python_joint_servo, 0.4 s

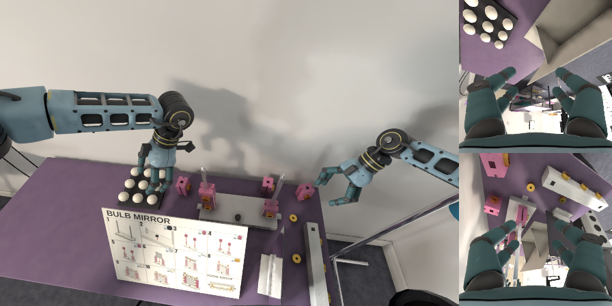R joints 47 74 -68 91 -70 73 -9, 403 -331 978, -14 49 -86, -97 -26 1, 57, tips 18 -37 131, 19 37 131, -19 36 131, -19 -36 131. L joints 99 29 -114 97 -83 100 -86, 419 199 1073, -24 45 -86, -87 -48 -1, 60, tips 18 38 131, 19 -38 131, -19 -38 131, -19 37 131. Torso joints 853. Base. Head -2 52. Camera 131 -5 1546, 61 -2 -79, -4 -100 0
right.servo_j([0.813, 1.289, -1.188, 1.583, -1.222, 1.269, -0.151])
right.gripper.move(0.057)
right.move_thumb(0.018, -0.037, 0.131)
right.move_index(0.019, 0.037, 0.131)
right.move_middle(-0.019, 0.036, 0.131)
right.move_ring(-0.019, -0.036, 0.131)
left.servo_j([1.726, 0.511, -1.998, 1.688, -1.443, 1.743, -1.506])
left.gripper.move(0.060)
left.move_thumb(0.018, 0.038, 0.131)
left.move_index(0.019, -0.038, 0.131)
left.move_middle(-0.019, -0.038, 0.131)
left.move_ring(-0.019, 0.037, 0.131)
torso.move(0.853)
base.move(0.000, 0.000, 0.000)
head.move(-0.041, 0.906)

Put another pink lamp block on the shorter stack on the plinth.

right.servo_j([0.812, 1.292, -1.188, 1.589, -1.222, 1.265, -0.149])
left.servo_j([1.727, 0.513, -1.998, 1.692, -1.444, 1.743, -1.505])
left.move_ring(-0.019, 0.038, 0.131)
base.move(0.005, -0.012, 0.080)
